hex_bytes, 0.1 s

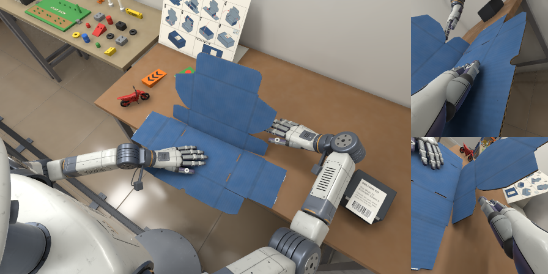R 247 764 393, -17 97 16, -70 -23 67, 30, tips 56 104 74, 27 144 97, 4 153 102, -17 145 97, -39 122 86. L -128 851 353, 31 95 6, -94 32 -15, 30, tips 55 -104 75, 27 -143 98, 4 -153 102, -18 -144 99, -40 -123 85. Base. Camera 1588, -4 86 50, 100 5 0

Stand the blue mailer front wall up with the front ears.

7FD6EC7AE8157E785AB12800800800800800800800800800800800800800800800800800800800800800D7F80080080080080080080080E809800800800800800800800800800
